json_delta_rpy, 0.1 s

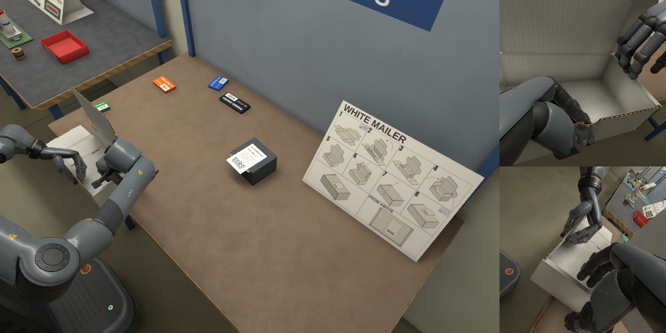R 404 -135 957, 0 -1 -100, -9 100 -1, 49, tips 17 14 124, 27 80 124, 6 80 125, -16 80 121. L 327 6 907, -9 -71 -70, -99 -1 14, 0, tips 16 -35 123, 23 -47 124, 6 -51 124, -13 -50 118. Base. Camera 285 -877 1811, 42 46 -78, 74 -68 0

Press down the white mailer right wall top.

{"right": {"position": {"x": -0.4, "y": 0.9, "z": -5.8}, "grip": 0.52}}
